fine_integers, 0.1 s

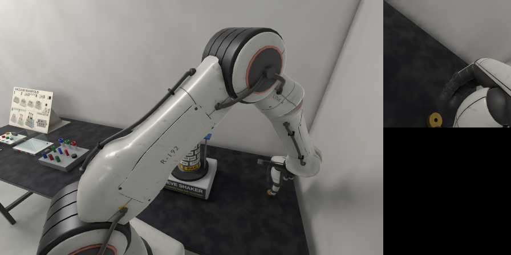R 631 -298 66, -1 1 -100, 99 15 -1, 48, tips 21 32 177, 34 101 178, 9 101 178, -14 57 94, -30 56 84. Base. Camera -13 -227 671, 77 39 -50, 45 -89 0
63069,-29826,6600,-20368,-23789,14,4811,2110,3168,17689,3411,10095,17798,879,10122,17837,-1396,5716,9357,-3021,5556,8450,0,0,0

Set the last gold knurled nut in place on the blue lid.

62958,-29773,5396,-20367,-23788,8,4730,2117,3316,17688,3410,9998,17797,878,10024,17835,-1400,5716,9353,-2929,5526,8376,3,3,0
